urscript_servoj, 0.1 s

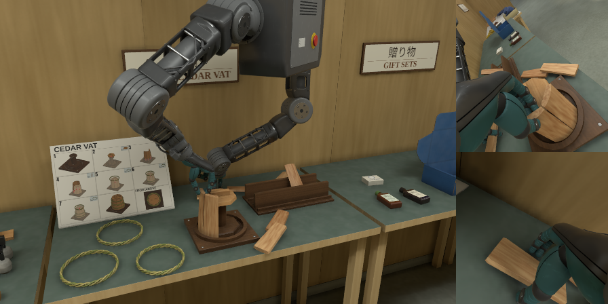R joints -9 -2 -44 72 -46 -78 113, 295 -67 15, 1 -1 -100, 59 -81 1, 69, tips 15 5 124, 23 89 126, 7 89 125, -10 40 66. L joints 14 64 -71 121 74 -55 -88, 171 194 167, 5 1 -100, 66 75 4, 7, tips 15 -36 123, 23 -58 124, 7 -58 125, -10 -43 56. Torso joints 746. Base. Camera -464 1096 692, 48 -81 -33, -86 -51 -1
servoj([-0.1622, -0.0306, -0.7617, 1.2538, -0.8115, -1.3552, 1.9646]) # right
rq_move(71) # right
set_thumb([0.015, 0.005, 0.124]) # right
set_index([0.023, 0.089, 0.126]) # right
set_middle([0.007, 0.089, 0.125]) # right
set_ring([-0.010, 0.040, 0.066]) # right
servoj([0.2482, 1.1243, -1.2384, 2.1066, 1.2859, -0.9644, -1.5372]) # left
rq_move(235) # left
set_thumb([0.015, -0.036, 0.123]) # left
set_index([0.023, -0.058, 0.124]) # left
set_middle([0.007, -0.058, 0.125]) # left
set_ring([-0.010, -0.043, 0.056]) # left
set_torso([0.746])
set_base([0.000, 0.000, 0.0000])

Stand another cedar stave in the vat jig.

servoj([-0.1611, -0.0317, -0.7621, 1.2499, -0.8130, -1.3544, 1.9675]) # right
rq_move(70) # right
set_thumb([0.015, 0.004, 0.125]) # right
set_middle([0.007, 0.090, 0.126]) # right
set_ring([-0.009, 0.040, 0.066]) # right
rq_move(255) # left
set_thumb([0.015, -0.052, 0.117]) # left
set_index([0.022, -0.049, 0.121]) # left
set_middle([0.006, -0.049, 0.121]) # left
